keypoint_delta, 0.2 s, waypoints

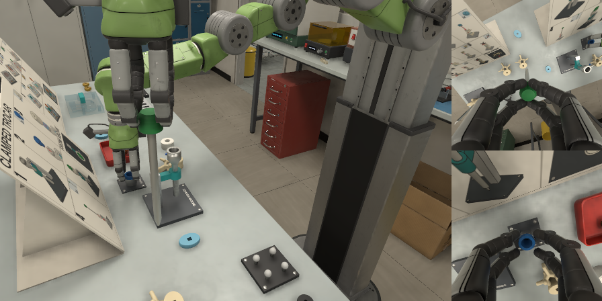R -236 489 687, 0 100 0, -21 0 98, 20, tips 18 -18 147, 18 19 147, -18 20 147, -18 -20 146. L -85 163 348, 0 100 0, -7 0 100, 1, tips 19 10 145, 18 -7 145, -18 -5 145, -18 6 146. Base. Camera 1389, 2 52 86, 100 -4 0

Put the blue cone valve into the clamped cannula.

R501505500497500510501501489t500506500i500494500m500495500r500504500 L500500500501499496500500505t499495498i500511495m500510495r500489495 B500500500
